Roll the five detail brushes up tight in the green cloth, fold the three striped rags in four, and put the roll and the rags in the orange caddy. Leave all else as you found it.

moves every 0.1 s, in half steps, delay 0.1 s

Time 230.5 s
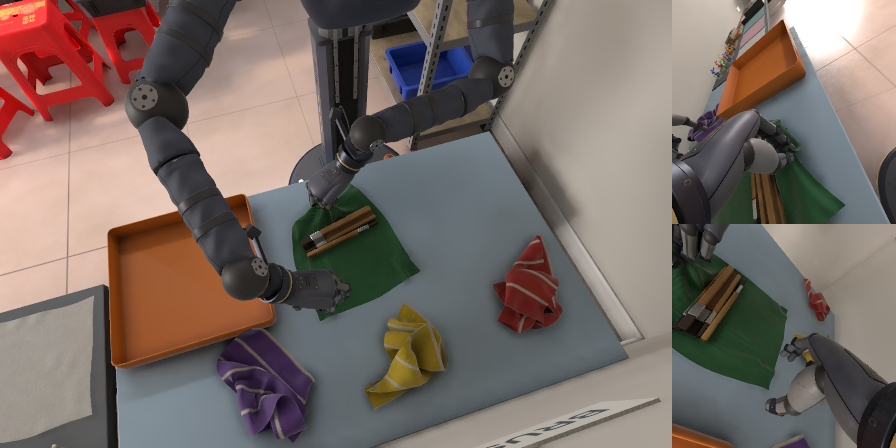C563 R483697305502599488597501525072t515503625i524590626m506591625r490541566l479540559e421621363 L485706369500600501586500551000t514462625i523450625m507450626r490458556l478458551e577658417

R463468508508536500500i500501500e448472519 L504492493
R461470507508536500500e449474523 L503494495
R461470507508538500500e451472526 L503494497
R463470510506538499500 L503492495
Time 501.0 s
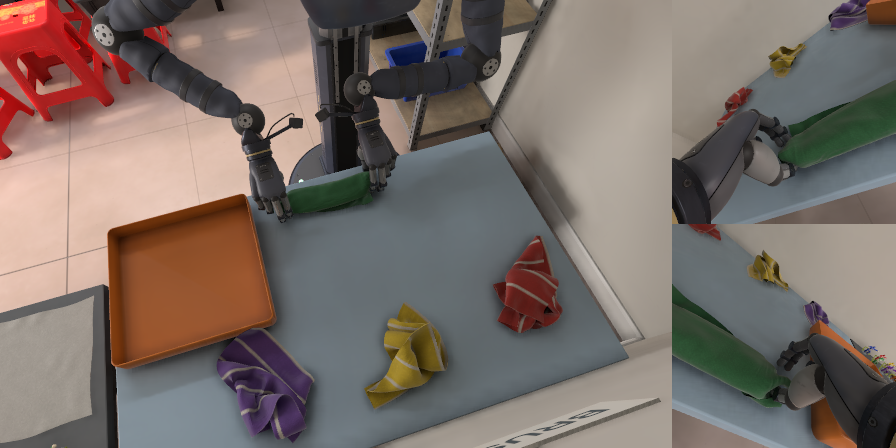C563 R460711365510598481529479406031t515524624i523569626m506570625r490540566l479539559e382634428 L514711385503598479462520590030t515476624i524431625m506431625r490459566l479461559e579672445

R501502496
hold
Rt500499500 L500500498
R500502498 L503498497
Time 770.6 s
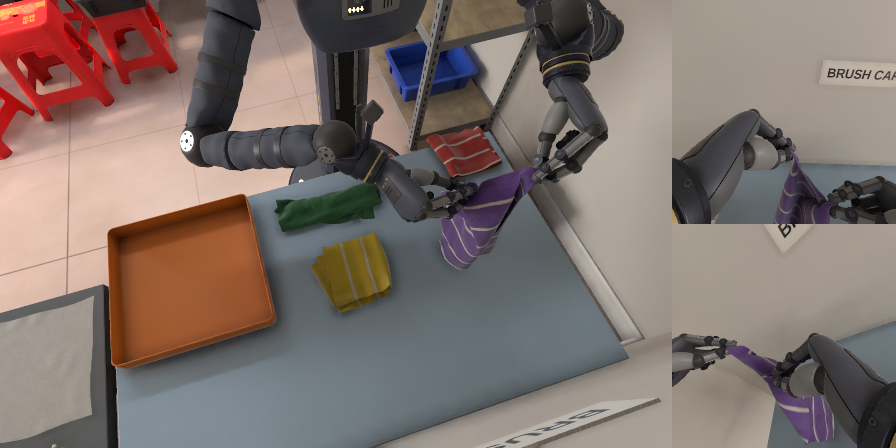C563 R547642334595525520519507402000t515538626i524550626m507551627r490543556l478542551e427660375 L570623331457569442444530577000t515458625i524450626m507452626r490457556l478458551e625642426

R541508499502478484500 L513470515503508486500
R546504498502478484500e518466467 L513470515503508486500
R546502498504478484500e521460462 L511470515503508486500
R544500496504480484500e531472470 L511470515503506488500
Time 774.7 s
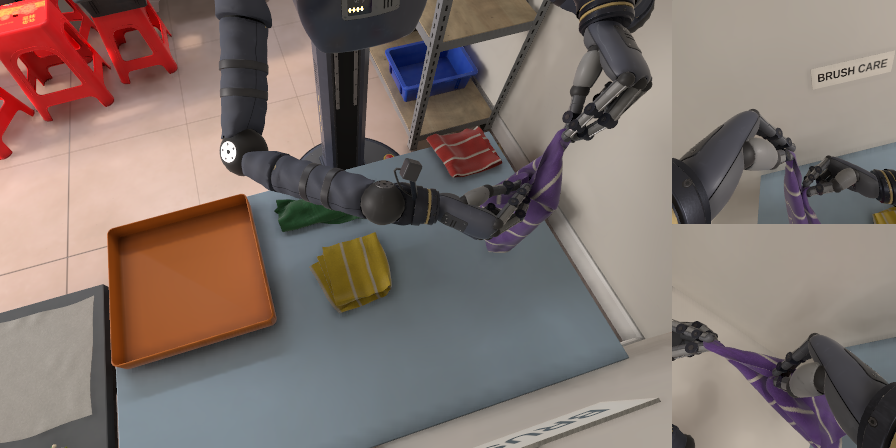C563 R569641334585499552552501415000t515538626i524549625m507551627r490543556l478542551e448659369 L576610338468580450461537584000t515458625i525450626m507452626r490457556l478458551e631628427

Rt500487499i500514500m500517500r500498506l501497506
Rt500485499i500517500m500517499l501498507
Rt500487500i499516498r500500502
Rt500495500i499511499m499504499r500500502
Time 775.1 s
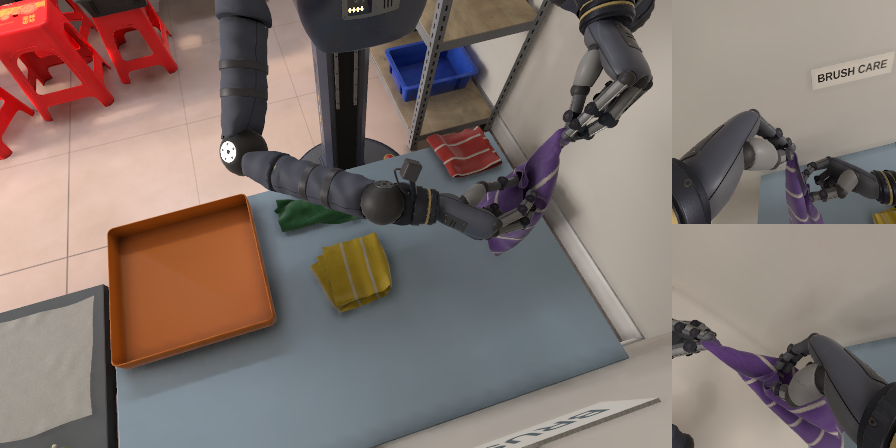C563 R569641334585500552552501415025t515527624i524565626m507568626r490540562l479539558e448659369 L576609338468580450461537584000t515458625i525450626m507452626r490457556l478458551e631628427

Ri500503500r500500502
Rm500499500r500500502l500500501
R500498500t500503500i500502501r500500502
Rt500501500i500498500
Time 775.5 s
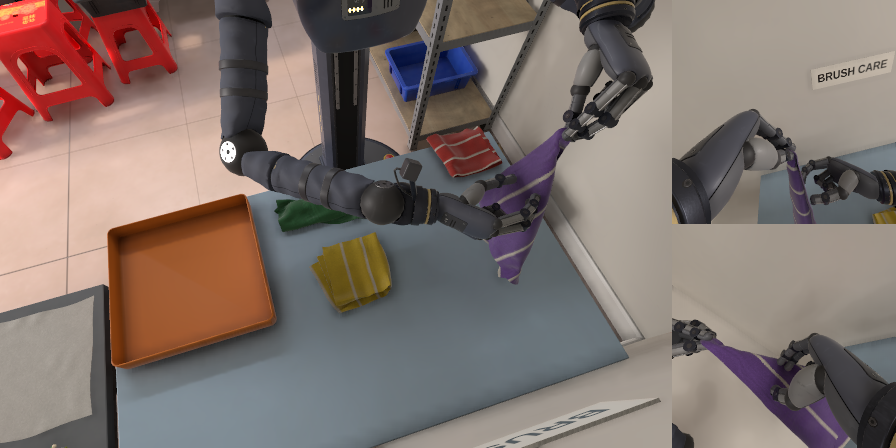C563 R569641334585500552552501415031t515524624i524571625m506570625r490540565l478539559e448659369 L576609338468580450461537584000t515458625i525450626m507452626r490457556l478458551e631628427

R500498500
R500496500t500499500
hold
R498496500
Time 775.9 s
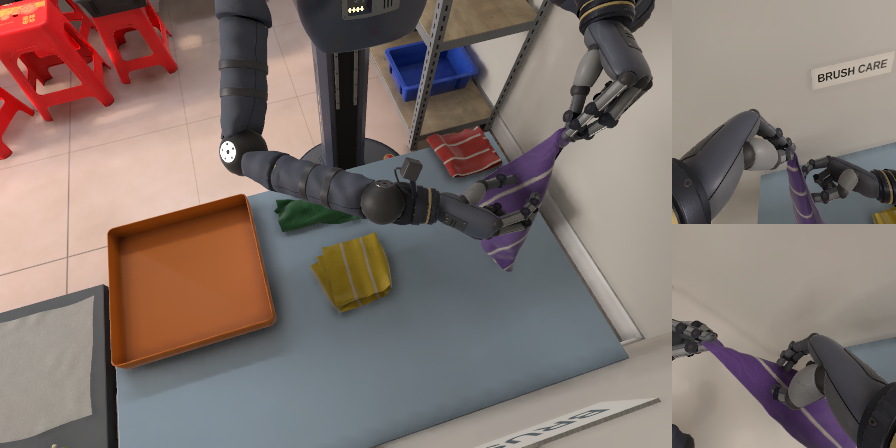C563 R569640334585500552552501415029t515525624i524569625m506569625r490540566l478539560e448659369 L576609338468580450461537584000t515458625i525450626m507452626r490457556l478458551e631628427

R494496499
R491496496
R485498493
R482498490
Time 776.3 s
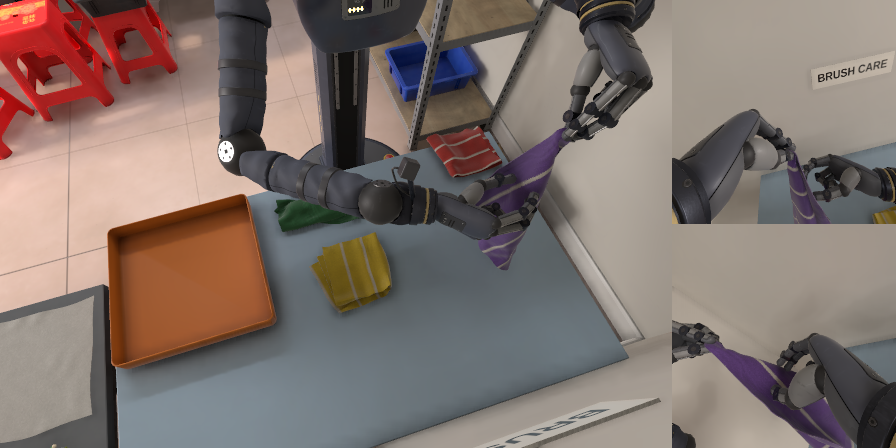C563 R567639333585500552552501415030t515524624i524569625m506569625r490540566l478539560e447659369 L576609338468580450461537584000t515458625i525450626m507452626r490457556l478458551e631628427

R482498490
R484496490
R488496491
R491498494
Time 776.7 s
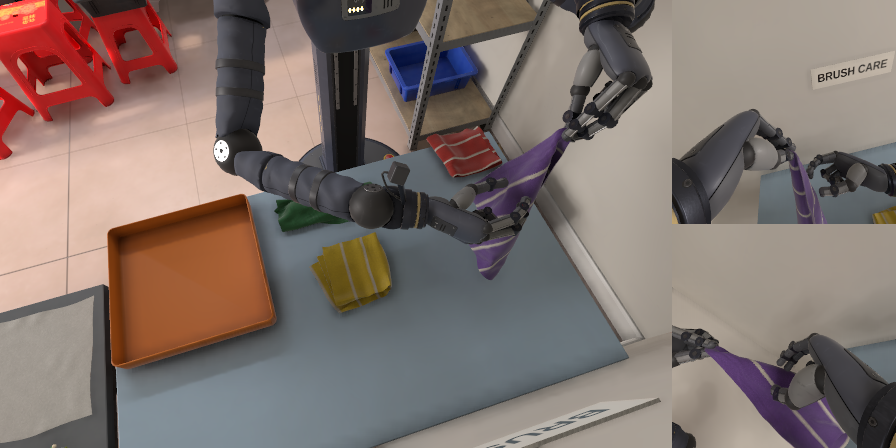C563 R564639331585500552552501415030t515524624i524569625m506569625r490540566l478539560e445659369 L576609338468580450461537584000t515458625i525450626m507452626r490457556l478458551e631628427

R495500497
hold
hold
hold
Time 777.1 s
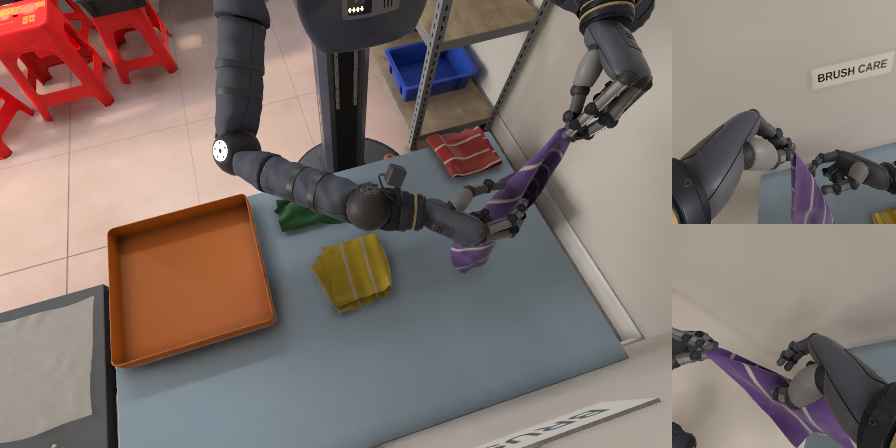C563 R563639330585500552552501415030t515524624i524569625m506569625r490540566l478539560e444659369 L576609338468580450461537584000t515458625i525450626m507452626r490457556l478458551e631628427

hold
hold
hold
hold
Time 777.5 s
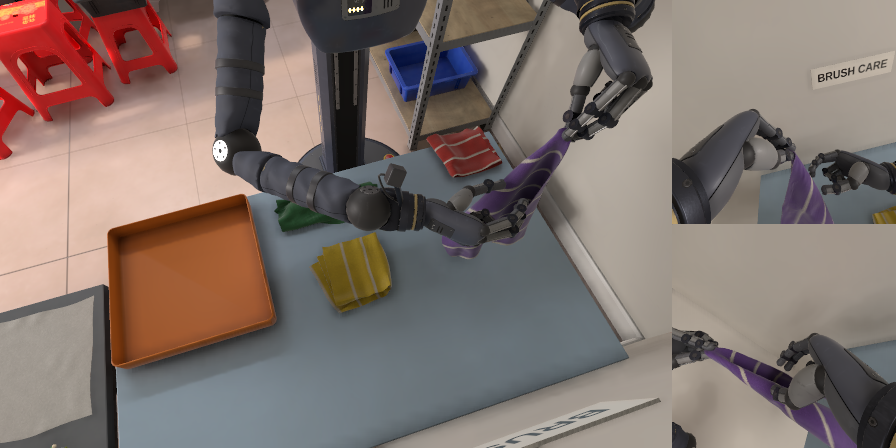C563 R563639330585500552552501415030t515524624i524569625m506569625r490540566l478539560e444659369 L576609338468580450461537584000t515458625i525450626m507452626r490457556l478458551e631628427

hold
hold
hold
hold
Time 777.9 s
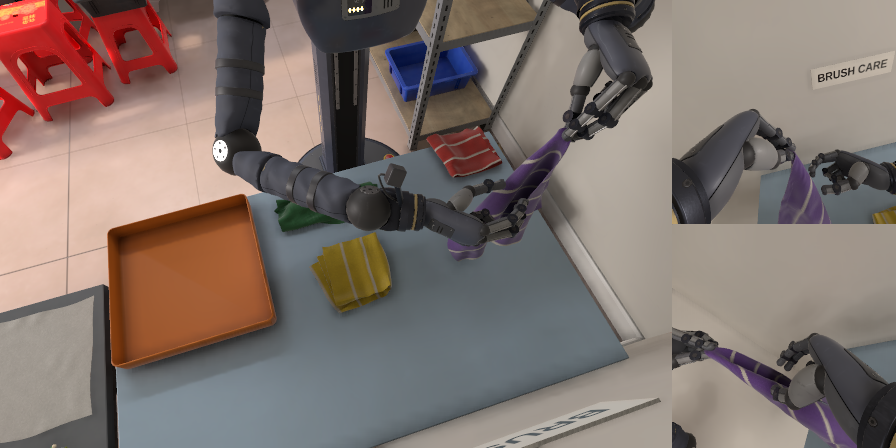C563 R563639330585500552552501415030t515524624i524569625m506569625r490540566l478539560e444659369 L576609338468580450461537584000t515458625i525450626m507452626r490457556l478458551e631628427

hold
hold
hold
hold
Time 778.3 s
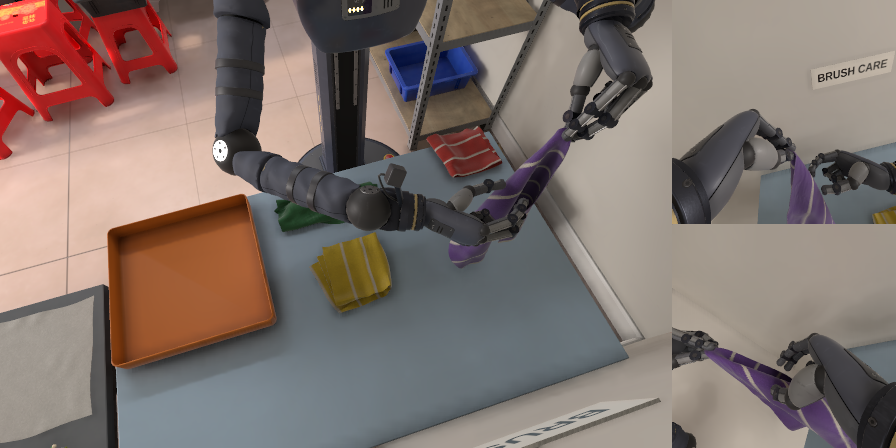C563 R563639330585500552552501415030t515524624i524569625m506569625r490540566l478539560e444659369 L576609338468580450461537584000t515458625i525450626m507452626r490457556l478458551e631628427

hold
hold
hold
hold
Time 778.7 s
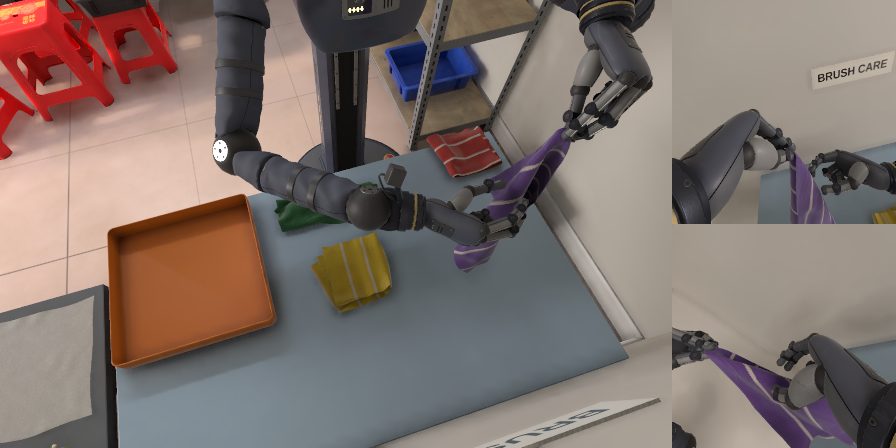C563 R563639330585500552552501415030t515524624i524569625m506569625r490540566l478539560e444659369 L576609338468580450461537584000t515458625i525450626m507452626r490457556l478458551e631628427

hold
hold
hold
hold
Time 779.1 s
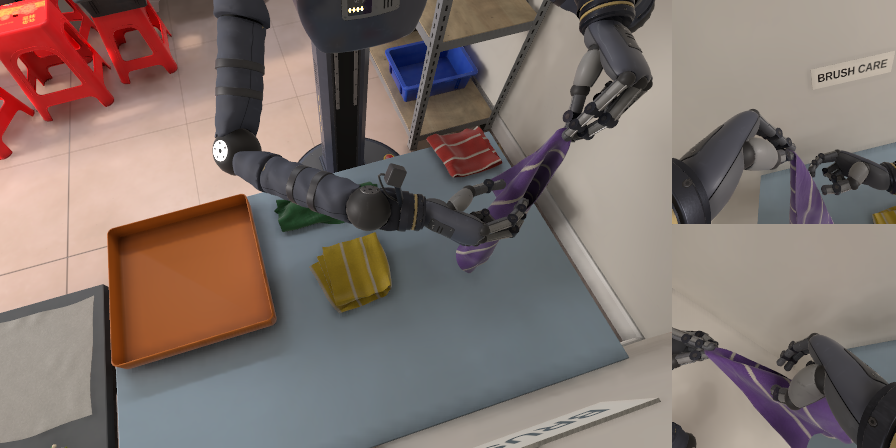C563 R563639330585500552552501415030t515524624i524569625m506569625r490540566l478539560e444659369 L576609338468580450461537584000t515458625i525450626m507452626r490457556l478458551e631628427

hold
hold
hold
hold
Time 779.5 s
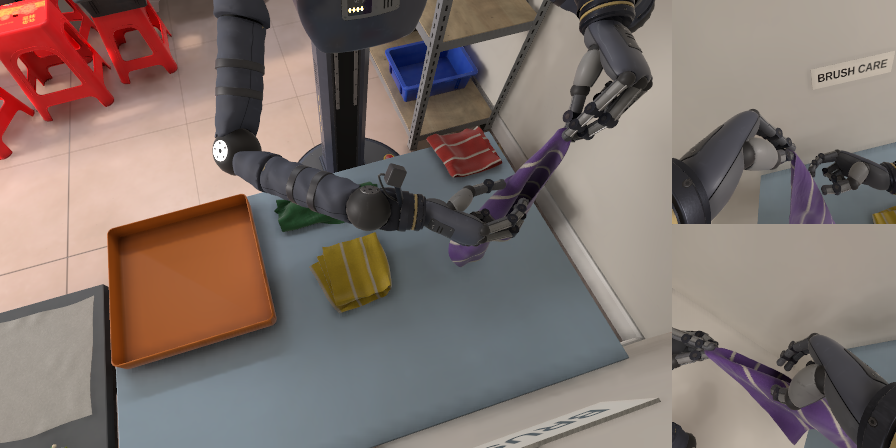C563 R563639330585500552552501415030t515524624i524569625m506569625r490540566l478539560e444659369 L576609338468580450461537584000t515458625i525450626m507452626r490457556l478458551e631628427

hold
hold
hold
hold
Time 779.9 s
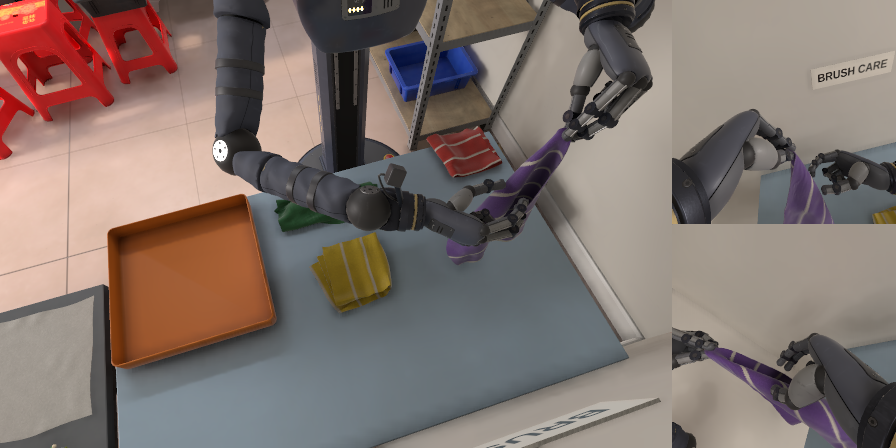C563 R563639330585500552552501415030t515524624i524569625m506569625r490540566l478539560e444659369 L576609338468580450461537584000t515458625i525450626m507452626r490457556l478458551e631628427

hold
hold
hold
hold
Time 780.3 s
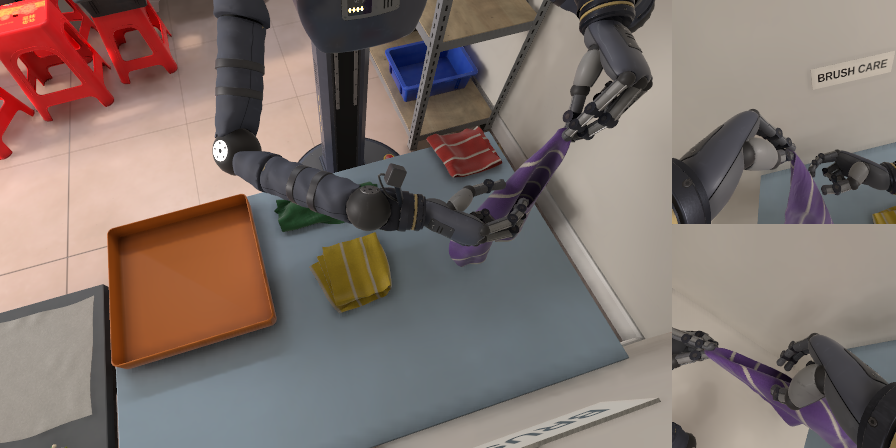C563 R563639330585500552552501415030t515524624i524569625m506569625r490540566l478539560e444659369 L576609338468580450461537584000t515458625i525450626m507452626r490457556l478458551e631628427

hold
hold
hold
hold
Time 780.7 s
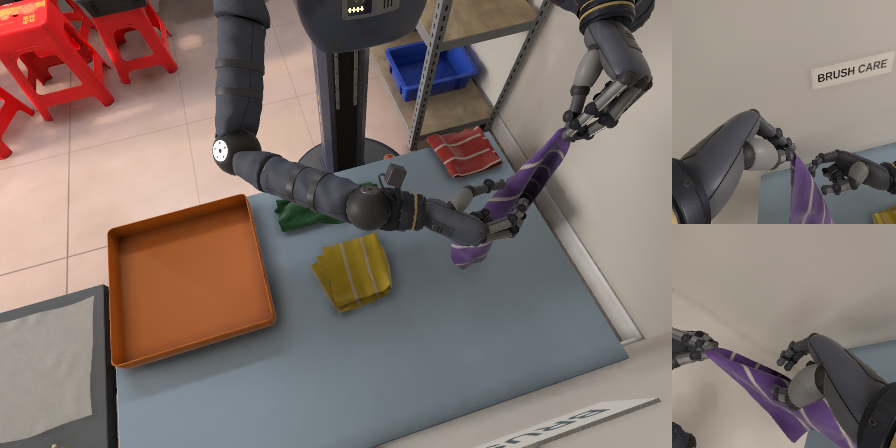C563 R563639330585500552552501415030t515524624i524569625m506569625r490540566l478539560e444659369 L576609338468580450461537584000t515458625i525450626m507452626r490457556l478458551e631628427

hold
hold
hold
hold
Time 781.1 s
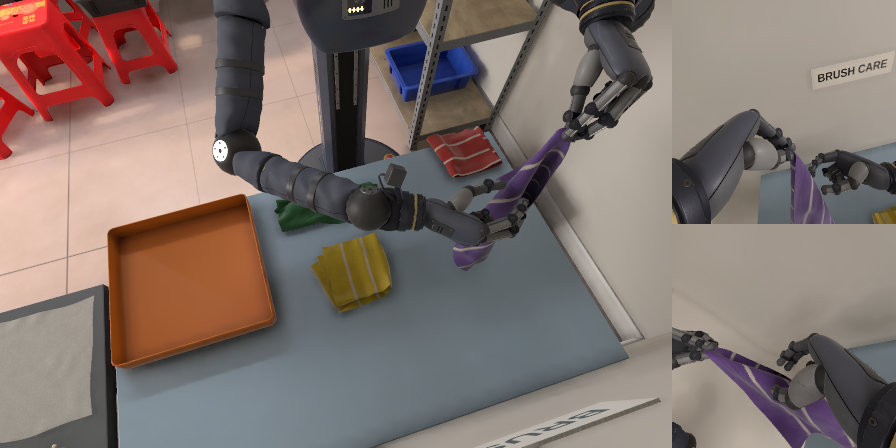C563 R563639330585500552552501415030t515524624i524569625m506569625r490540566l478539560e444659369 L576609338468580450461537584000t515458625i525450626m507452626r490457556l478458551e631628427

hold
hold
hold
hold
hold
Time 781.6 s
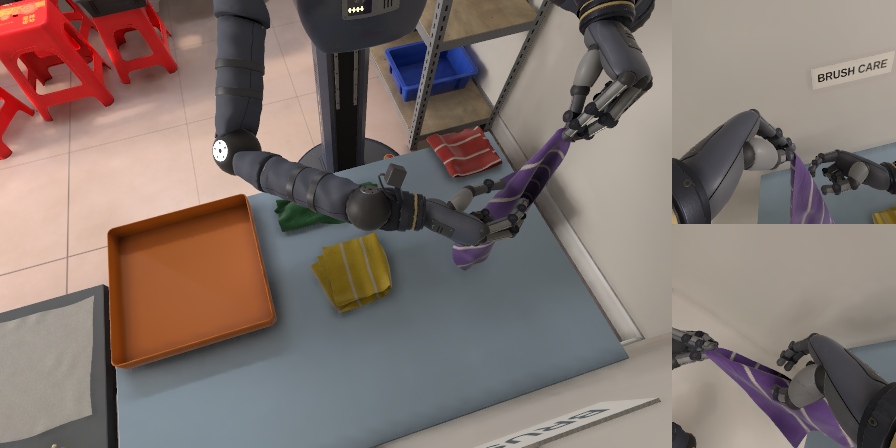C563 R563639330585500552552501415030t515524624i524569625m506569625r490540566l478539560e444659369 L576609338468580450461537584000t515458625i525450626m507452626r490457556l478458551e631628427

hold
hold
hold
hold
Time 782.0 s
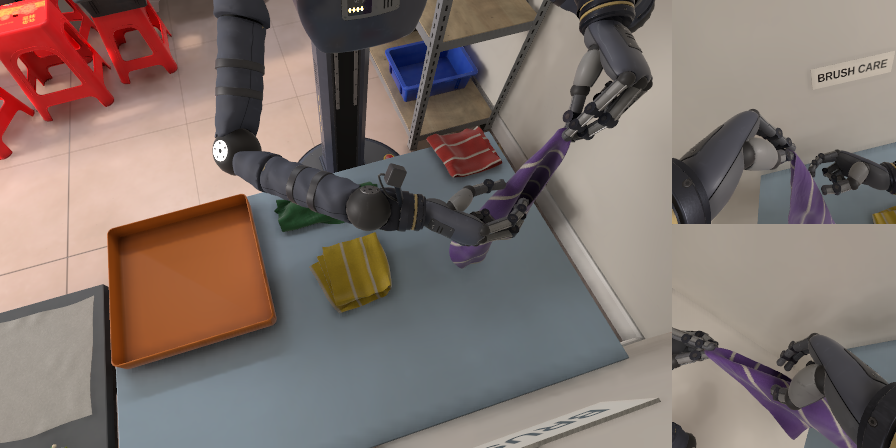C563 R563639330585500552552501415030t515524624i524569625m506569625r490540566l478539560e444659369 L576609338468580450461537584000t515458625i525450626m507452626r490457556l478458551e631628427

hold
hold
hold
hold
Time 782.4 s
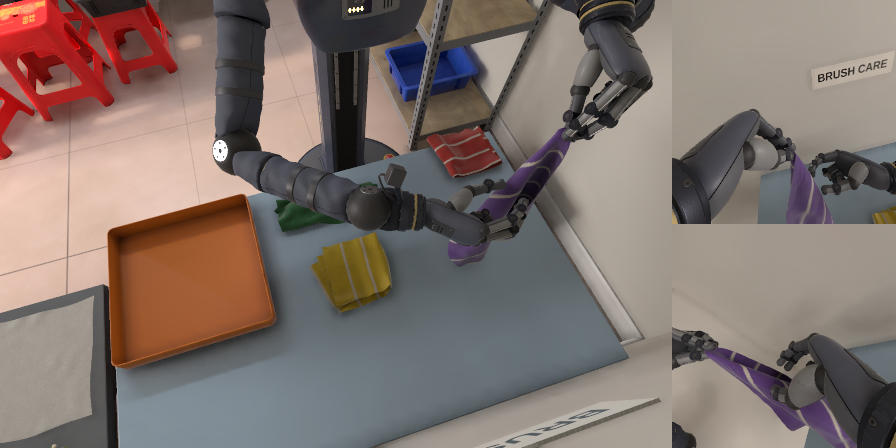C563 R563639330585500552552501415030t515524624i524569625m506569625r490540566l478539560e444659369 L576609338468580450461537584000t515458625i525450626m507452626r490457556l478458551e631628427

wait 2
R498500501t500498500i500502500m500502500
R496502501 L500500502500498502500
R492504500500502500500
R489504502500504500500 L500500500501496502500
R487506503500504500500 L498498500503494503500
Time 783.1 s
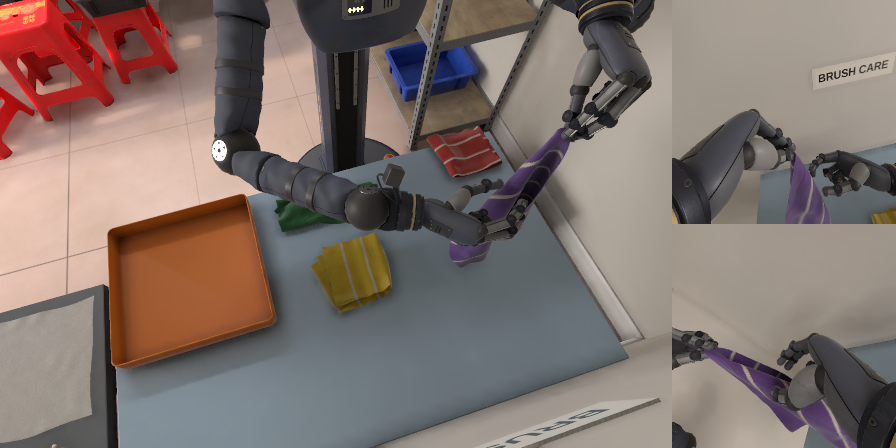C563 R562639330586500552552501414033t515523624i524571625m507571625r490540566l478539560e443659369 L576609339467580449460537584000t515458625i525450626m507452626r490457556l478458551e631628427

R485508505500504500500 L498498500503492505500
R483510502498504500500 L498500500503492505500
R481512504498506500500 L498500500503492505500
R476512505500508500500e469502509 L498500500503490507500
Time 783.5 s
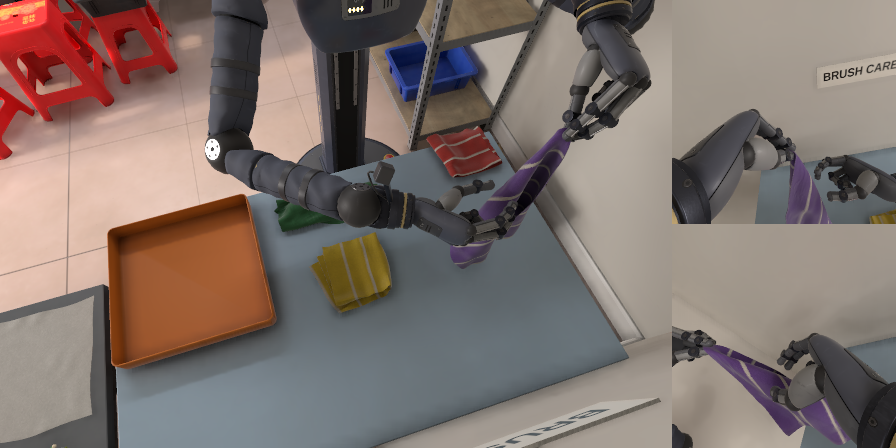C563 R559641331587500549549500413034t515523624i524571625m507571625r490540566l478539560e440660371 L575609338468580450455534583000t515458625i525450626m507452626r490457556l478458551e630628425

R472514504500508500500e465500508 L498500501504488507500
R472516506500508500500e466502513 L496498501504486507500e495490487
R470520507500508500500e463504516 L496498499504484507500
R467520509500510500500 L498500500506484510500
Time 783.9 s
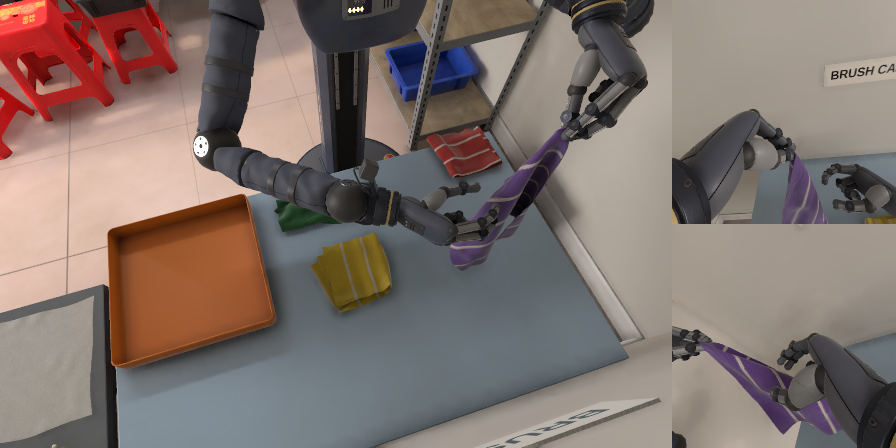C563 R553644331590500543543500410034t515523624i524571625m507571625r490540566l478539560e432661373 L575609338468580449446529579000t515458625i525450626m507453626r490457556l478458551e629627423

R467520509500510500500 L498500500506484510500
R467522509500512500500 L496498499506484510500
R469524509500512502500 L496500499506484510500
R469526511500512502500e459484509 L496500499506484510500
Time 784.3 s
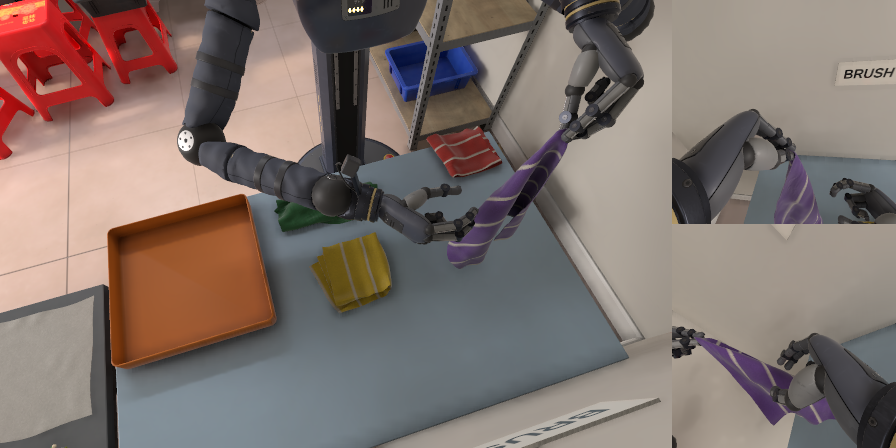C563 R546649333593501536536500407034t515523624i524571625m507571625r490540566l478539560e424660377 L574609338468580448435521573000t515458625i525450626m507453626r490457556l478458551e626626419

R470524514498512501500 L498500500506482510500
R472524516498510501500e485540548 L498498500506482510500
R472524514499512504500e492552560 L498498501506484510500
R472526514499514504500e497552565 L496500501506484510500
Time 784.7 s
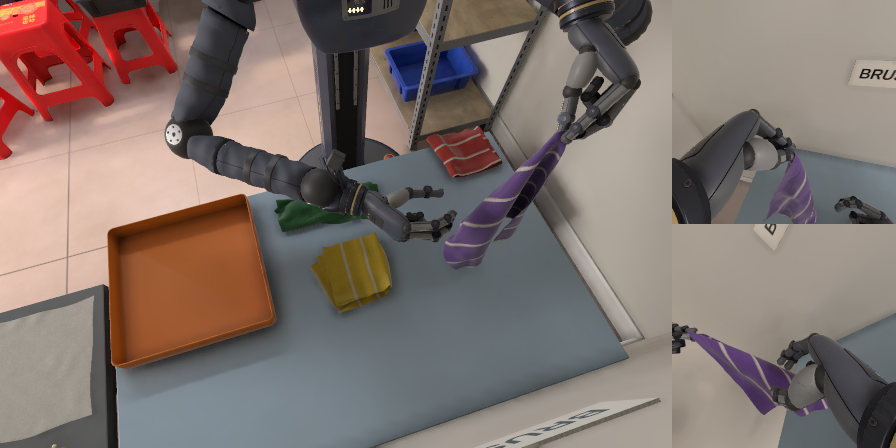C563 R540655335596502527527500404034t515523624i524571625m507571625r490540566l478539560e417662383 L574609338469580448425513564000t516458626i525450626m507453626r490457556l478458551e623624414

R474526515500514502500e500548564 L496500499506484510500e493482488
R475524513500512502500e503542560 L498500500504482507500e499470494
R479524512499510504500 L498500500506482508500e501464494
R481522512499510504500 L498500500506484510500e503466497
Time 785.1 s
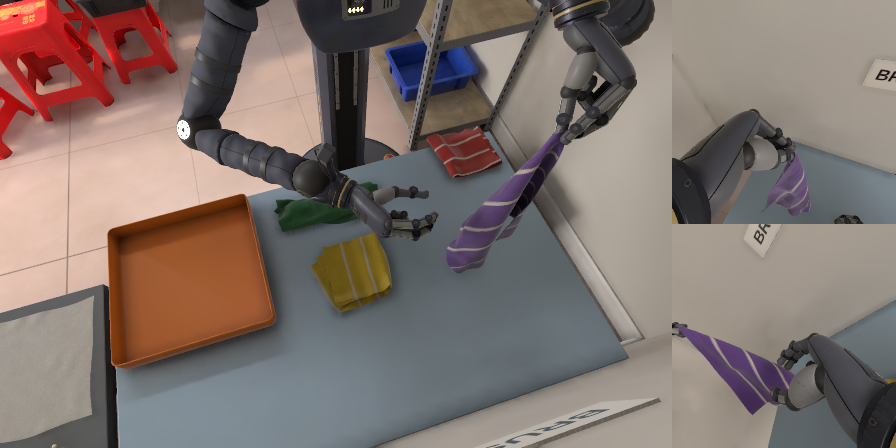C563 R534660338598505518518500402034t515523624i524571625m507571625r490540566l478539560e417673396 L573609338470580447416505555000t516458626i525450626m507453626r490457556l478458551e621621411

R483520512500510502500 L496500499506484512500e501468496
R483518510500508502500 L498498500506484510500e499468496
R486514507500506502500 L498498501506484510500e499472496
R488512507500506502500 L498500501504484509500e497476495
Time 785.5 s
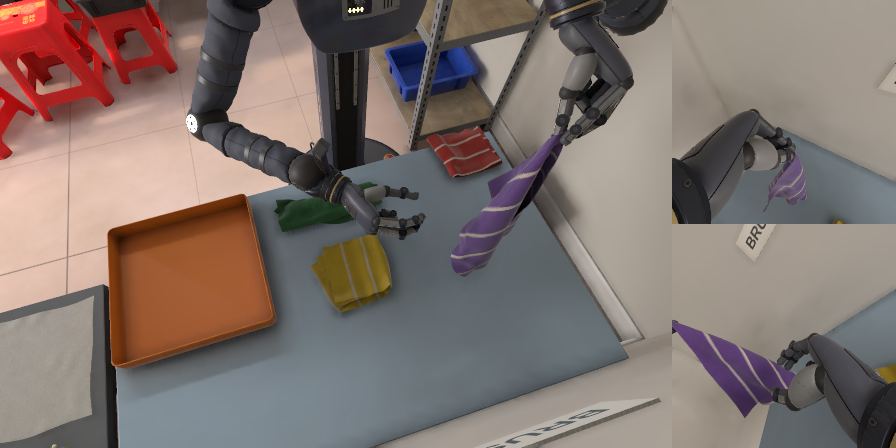C563 R530665340599507511511500401034t515523624i524571625m507571625r490540566l478539560e417678406 L573609338471580447410496544000t516458626i525450626m507453626r490457556l478458551e621613410

R490510506500506502500 L496500499504486507500
R493508504 L498498500504488507500e494482492
R495508503500502502500e495496503 L498500500504490507500e499480498
R497504503e502504509 L500498500503490505500
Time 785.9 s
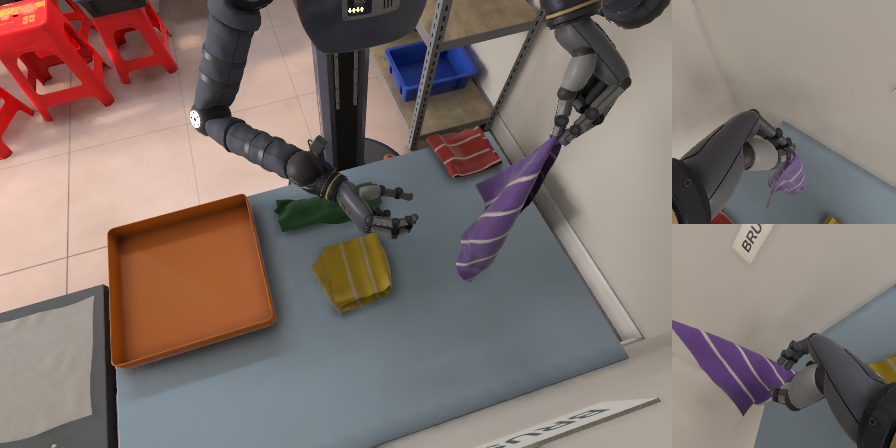C563 R528667341599508507507500400034t515523624i524571625m507571625r490540566l478539560e417680412 L572609338472580447406489534000t516458626i525450626m507453626r490457556l478458551e620609409

R497502503500502500500e506508510 L498500500503492505500e499484498
R500500502e503504505 L498500500503494505500
L500500500503494503500e501482502
L500500500501496502500
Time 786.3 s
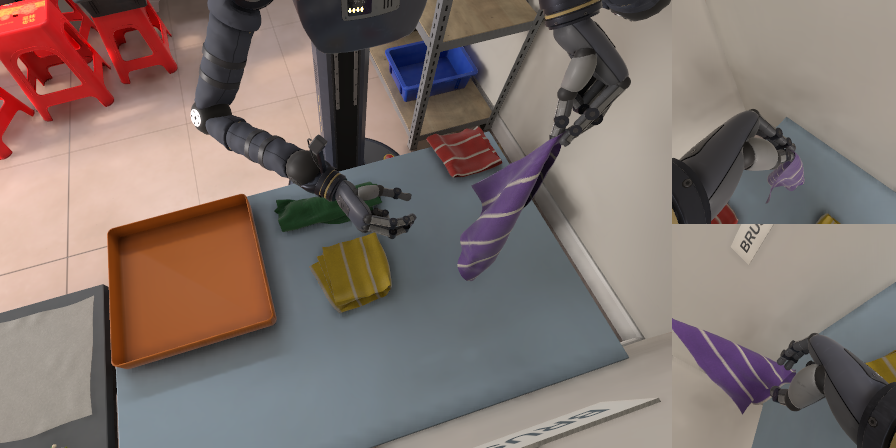C563 R527668341599509506506500400034t515523624i524571625m507571625r490540566l478539560e418681413 L572609337472580447405485527000t516458626i525450626m507453626r490457556l478458551e620606409

L500498500500496502500e503484505
Le503484505
hold
L500500502502500500500
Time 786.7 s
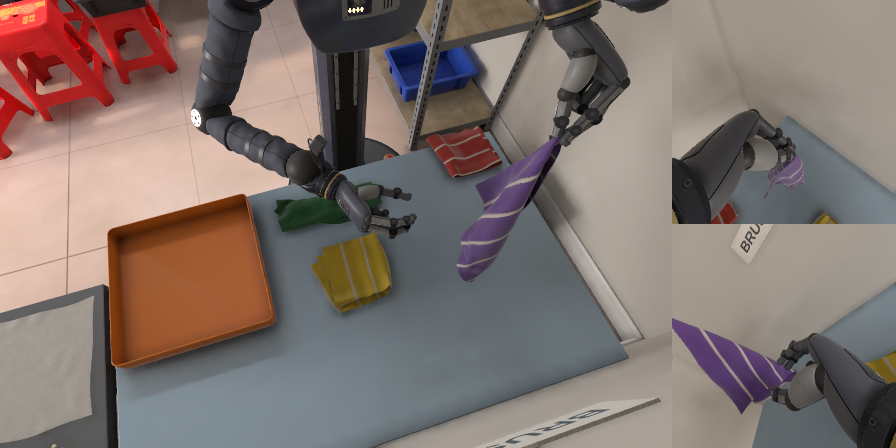C563 R527668341599509506506500400034t515523624i524571625m507571625r490540566l478539560e418681413 L572609337472580446404484525000t516458626i525450626m507453626r490457556l478458551e620602409

Le501494502
L500500500
hold
hold
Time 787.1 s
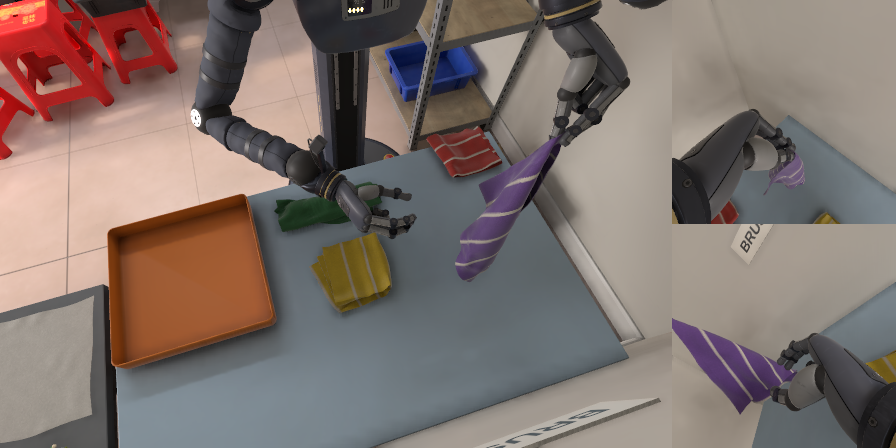C563 R527668341599509506506500400034t515523624i524571625m507571625r490540566l478539560e418681413 L572609337472580447404483524000t516458626i525450626m507453626r490457556l478458551e620601410

hold
hold
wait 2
R500500500e484484482
Re472474469
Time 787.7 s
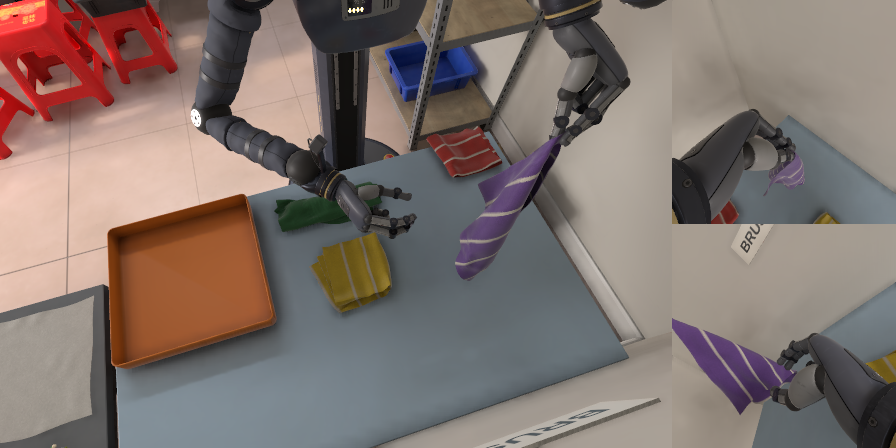C563 R527668341599509506506500400034t515523624i524571625m507571625r490540566l478539560e418681413 L572609337472580447405483524000t516458626i525450626m507453626r490457556l478458551e620601410

Re474474469
Re479478475
Re481478475
Re483478476
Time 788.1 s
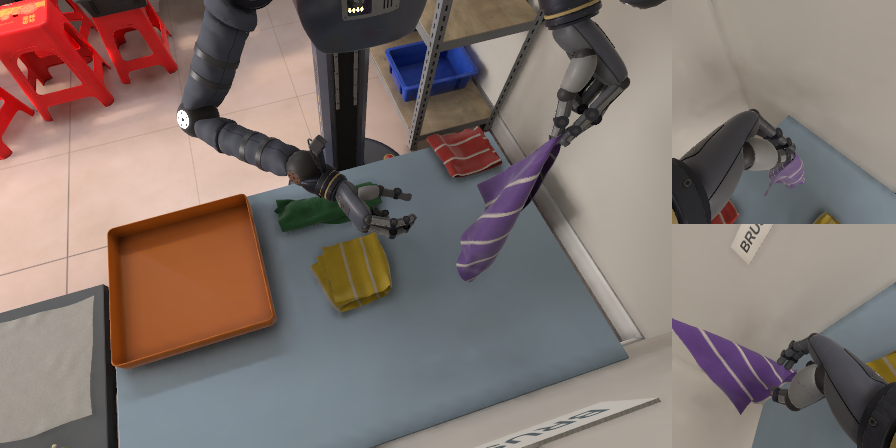C563 R527668341599509506506500400034t515523624i524571625m507571625r490540566l478539560e412675407 L572609337472580447405483524000t516458626i525450626m507453626r490457556l478458551e621601410

Re487480478
Re486480480
Re488480479
Re488480479
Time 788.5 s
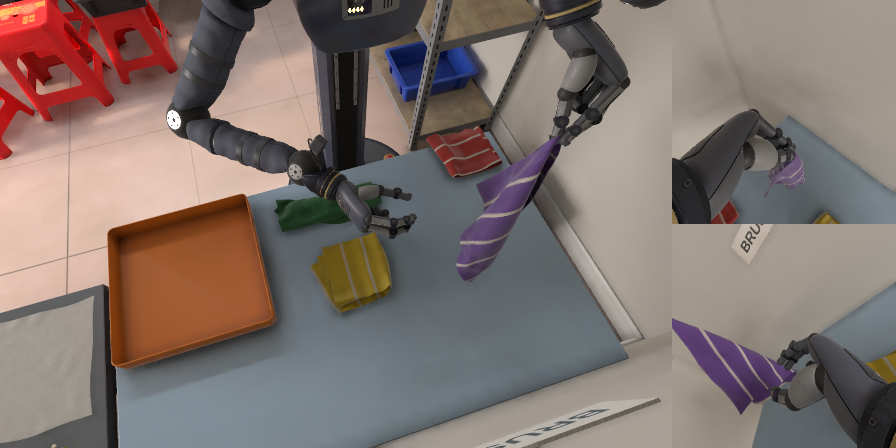C563 R527668341599509506506499400034t515523624i524571625m507571625r490540566l478539560e409671402 L572609337472580447405483524000t516458626i525450626m507453626r490457556l478458551e621601410

Re488480479
Re490480479
R501498502
R506498508500502500500e499496494
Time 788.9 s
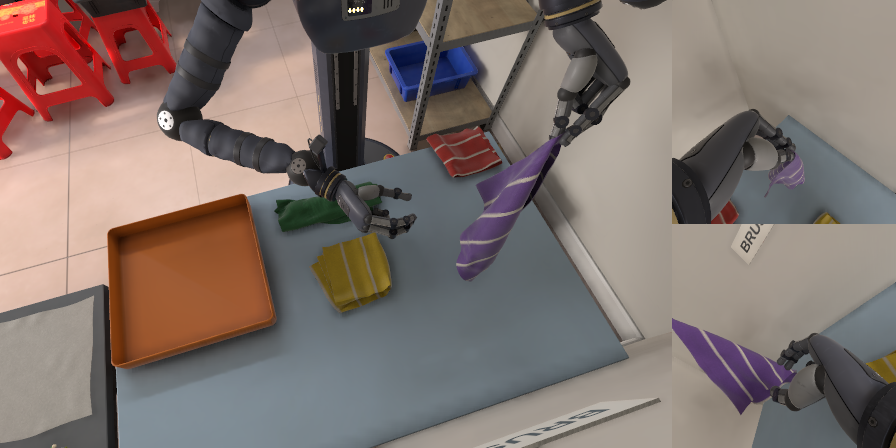C563 R527668341599509506506499400034t515523624i524571625m507571625r490540566l478539560e407667398 L572609337472580447405483524000t516458626i525450626m507453626r490457556l478458551e621601410

R513498513501506502500
R516498518501510504500
R522498528501514504500
R527498533501516504500
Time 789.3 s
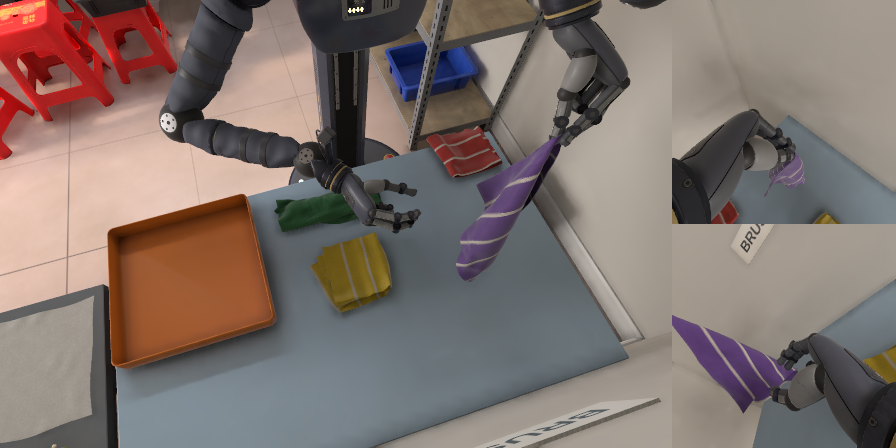C563 R530668344599511500500500400034t515523624i524571625m507571625r490540566l478539560e408667397 L572609337472580447405483524000t516458626i525450626m507453626r490457556l478458551e620601410

R531496536501518504500
R533496536501518506500
R533496536501518506500e549536518
R533496534501518506500e553536518
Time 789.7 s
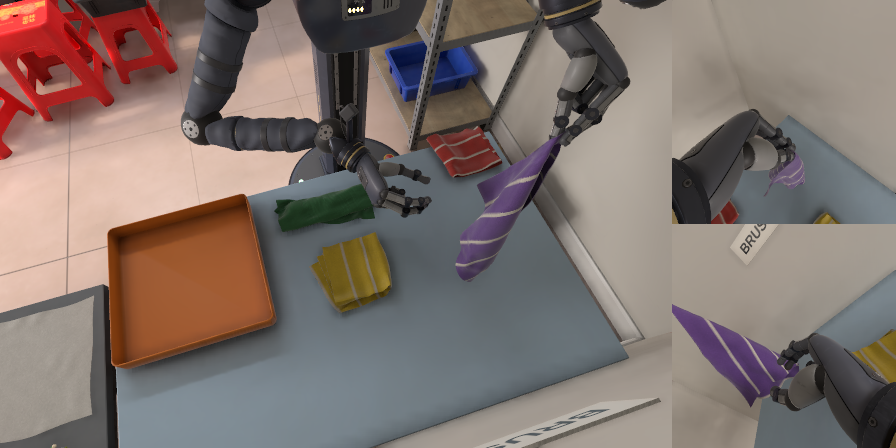C563 R537667351598515487487500401034t515523624i524571625m507571625r490540566l478539560e416675401 L572609338472580447405483524000t516458626i525450626m507453626r490457556l478458551e620601410

R533498536501518506500e560538524
R535498535501518506500e565538529
R536496531501518506500e573534531
R539496527503520507500e577530532
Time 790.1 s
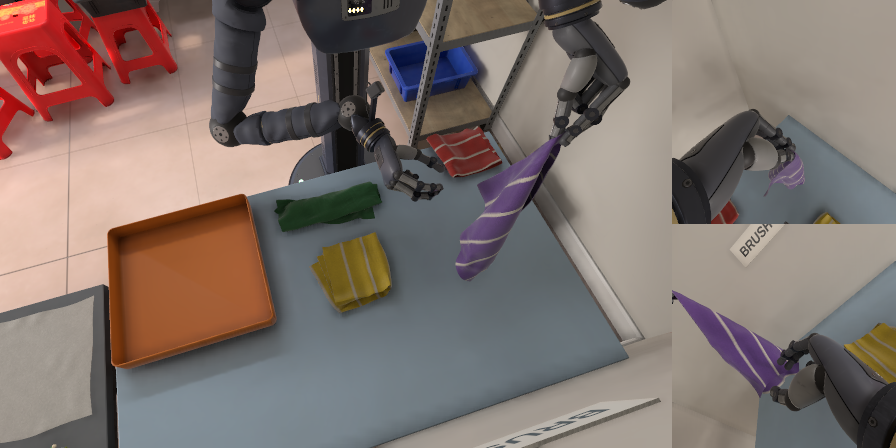C563 R544667358594520474473500404034t515523624i524571625m507571625r490540566l478539560e429683406 L572609337472580447405483524000t516458626i525450626m507453626r490457556l478458551e620601410

R540498524503520505500e583526531
R543498520503520505500e585522532
R543500516503520507500e586516528
R544500514503520507500e584508526
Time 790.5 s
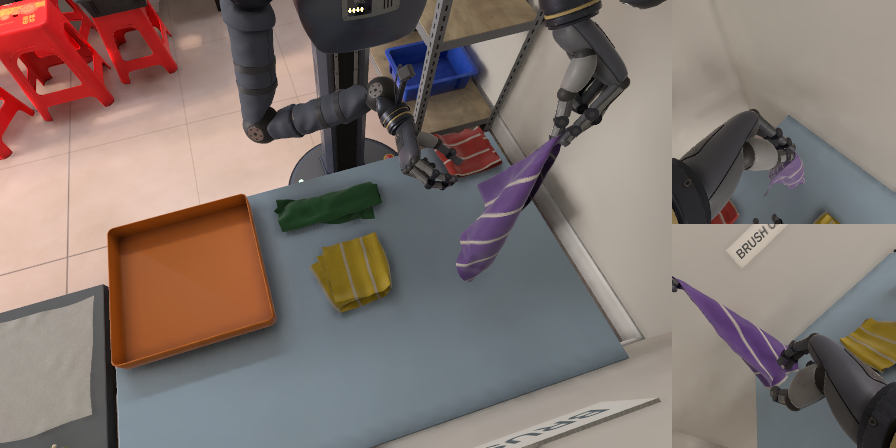C563 R553666363589524460459501409034t515523624i524571625m507571625r490540566l478539560e446689413 L572609337472580447405483524000t516458626i525450626m507453626r490457556l478458551e620601410

R541502507503518507500e575502521
R535502498503516505500e565496513
R530506484501512502500e549494501
R526510475501508502500e534490479
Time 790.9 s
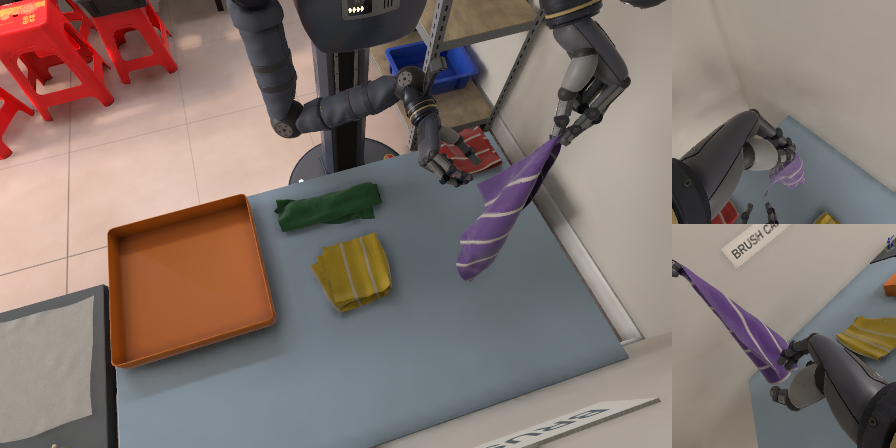C563 R561667363581529450447500415034t515523624i524571625m507571625r490540566l478539560e463690417 L572609338472580447405483524000t516458626i525450626m507453626r490457556l478458551e620601410

R521512470501506502500e520486457
R518512467e512484449
R513512470500502502500e508486457
R510508476e505488468
